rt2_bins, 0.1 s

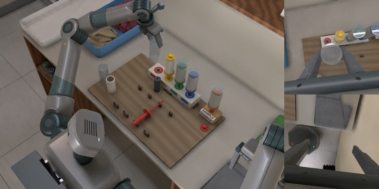R 379 -468 478, 0 0 -100, 0 -100 0, 128. L 680 275 366, 34 0 -94, 0 -100 0, 57. Base. Camera -145 -535 1461, 41 45 -80, 74 -67 0

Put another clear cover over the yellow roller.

0 128 128 128 128 128 128 0 140 120 136 128 128 128 146 128 128 128
